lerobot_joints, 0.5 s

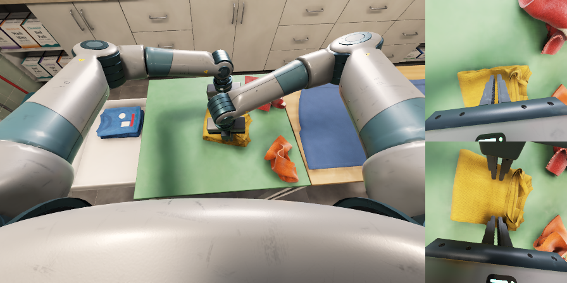R joints 80 18 -112 122 -117 87 -67, 448 -71 844, 16 -17 -97, -7 -98 16, 8. L joints 77 11 -99 87 -98 70 73, 573 -66 844, -5 -15 -99, -7 -99 16, 8. Torso joints 764. Base. Head 0 63. Camera 119 0 1468, 45 0 -89, 0 -100 0
{"right_j1.pos": 80.3, "right_j2.pos": 17.8, "right_j3.pos": -111.6, "right_j4.pos": 122.2, "right_j5.pos": -117.2, "right_j6.pos": 87.2, "right_j7.pos": -66.7, "right_grip.pos": 6, "left_j1.pos": 76.7, "left_j2.pos": 10.8, "left_j3.pos": -98.7, "left_j4.pos": 87.1, "left_j5.pos": -98.3, "left_j6.pos": 70.4, "left_j7.pos": 73.0, "left_grip.pos": 6, "t1.pos": 763.9, "forward.pos": 0.0, "left.pos": 0.0, "turn_left.pos": 0.0, "pan.pos": 0.0, "tilt.pos": 63.1}

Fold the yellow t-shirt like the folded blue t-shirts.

{"right_j1.pos": 80.4, "right_j2.pos": 18.8, "right_j3.pos": -112.0, "right_j4.pos": 123.2, "right_j5.pos": -118.1, "right_j6.pos": 87.1, "right_j7.pos": -66.5, "right_grip.pos": 17, "left_j1.pos": 76.7, "left_j2.pos": 10.0, "left_j3.pos": -98.6, "left_j4.pos": 86.5, "left_j5.pos": -98.2, "left_j6.pos": 70.5, "left_j7.pos": 73.2, "left_grip.pos": 17, "t1.pos": 763.5, "forward.pos": 0.0, "left.pos": -0.1, "turn_left.pos": 0.0, "pan.pos": 0.0, "tilt.pos": 63.1}
